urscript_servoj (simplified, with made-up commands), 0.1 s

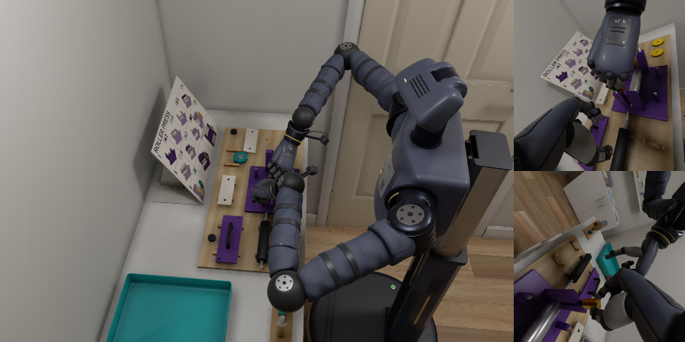R joints 89 56 -103 128 68 -35 -26, 454 -89 986, 50 5 -86, -11 99 0, 4, tips 15 32 124, 16 57 126, 7 45 63, -10 42 56, -22 42 51. L joints 75 37 -84 125 50 -70 52, 447 25 985, 0 0 -100, -78 62 0, 47, tips 15 -16 125, 24 -78 126, 6 -77 126, -10 -40 66, -22 -39 59. Torso joints 730. Base. Camera 293 947 2147, 14 -67 -73, -98 -20 0
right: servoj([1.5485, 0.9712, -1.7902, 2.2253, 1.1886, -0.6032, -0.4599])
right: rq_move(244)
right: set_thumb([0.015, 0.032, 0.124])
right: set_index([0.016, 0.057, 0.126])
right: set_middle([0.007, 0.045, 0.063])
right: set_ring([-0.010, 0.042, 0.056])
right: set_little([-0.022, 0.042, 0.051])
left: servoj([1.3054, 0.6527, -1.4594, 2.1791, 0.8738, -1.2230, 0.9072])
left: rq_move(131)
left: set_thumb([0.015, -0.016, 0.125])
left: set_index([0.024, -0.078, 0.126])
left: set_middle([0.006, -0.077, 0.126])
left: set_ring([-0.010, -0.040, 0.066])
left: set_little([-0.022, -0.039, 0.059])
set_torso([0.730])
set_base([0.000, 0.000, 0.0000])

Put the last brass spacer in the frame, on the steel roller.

right: servoj([1.5434, 0.9640, -1.7928, 2.2158, 1.1911, -0.6037, -0.4610])
right: rq_move(255)
right: set_thumb([0.016, 0.046, 0.119])
right: set_index([0.018, 0.044, 0.120])
right: set_little([-0.022, 0.041, 0.051])
left: servoj([1.3050, 0.6540, -1.4596, 2.1793, 0.8737, -1.2216, 0.9065])
left: rq_move(130)
left: set_little([-0.022, -0.040, 0.059])
set_base([0.000, 0.000, -0.0004])
